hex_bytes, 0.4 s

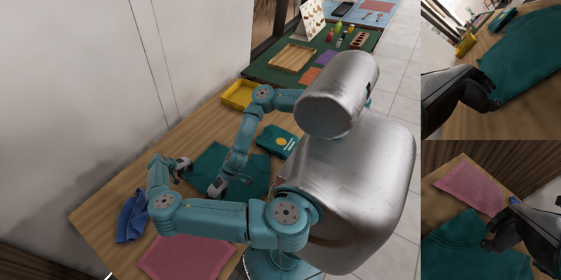R -29 865 417, 0 100 0, -85 0 -52, 29, tips 15 25 125, 21 68 125, 4 69 125. L -175 864 552, 0 100 0, -59 0 -81, 29, tips 15 -25 124, 21 -69 125, 4 -69 125. Base. Camera 1719, -5 75 66, 100 7 0

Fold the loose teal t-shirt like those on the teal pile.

94F9F88AA800800800B3D80080080080080080080080080074880E8C97F780B885B41800800800800800800800800800800800800
